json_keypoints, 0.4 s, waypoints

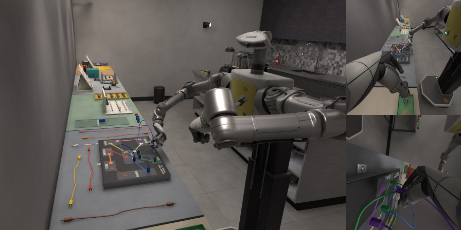R 499 -269 101, 72 46 -52, -51 86 4, 0, tips 18 40 122, 19 62 123, 7 49 68, -11 47 60. L 464 372 406, -43 -15 -89, -34 94 0, 15, tips 16 -29 122, 18 -73 123, 7 -47 80, -11 -43 71. Base. Camera 839 1062 759, -31 -90 -32, -95 31 4
{"right": {"points": [412.3, -323.5, 163.7, 504.2, -277.4, 101.0, 494.0, -260.3, 101.8], "thumb": [18.0, 40.0, 121.5], "index": [19.3, 62.0, 123.1], "middle": [7.2, 48.6, 67.7], "ring": [-10.9, 47.1, 60.0]}, "left": {"points": [514.9, 390.8, 512.6, 458.0, 388.7, 405.6, 469.6, 356.0, 405.7], "thumb": [16.1, -28.9, 122.1], "index": [17.6, -72.9, 123.3], "middle": [6.8, -46.8, 79.9], "ring": [-10.7, -43.4, 71.0]}, "base": [0.0, 0.0, 0.000]}

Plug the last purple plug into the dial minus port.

{"right": {"points": [412.0, -322.7, 142.1, 503.9, -277.4, 78.8, 493.7, -260.2, 79.5], "thumb": [22.0, 72.0, 103.6], "index": [26.2, 31.2, 100.0], "middle": [7.2, 47.9, 68.0], "ring": [-10.9, 46.5, 60.4]}, "left": {"points": [514.6, 390.9, 512.8, 457.7, 388.8, 405.8, 469.3, 356.3, 405.8], "thumb": [16.7, -29.0, 122.2], "index": [17.5, -72.7, 123.3], "middle": [6.8, -47.2, 79.8], "ring": [-10.8, -43.2, 70.4]}}
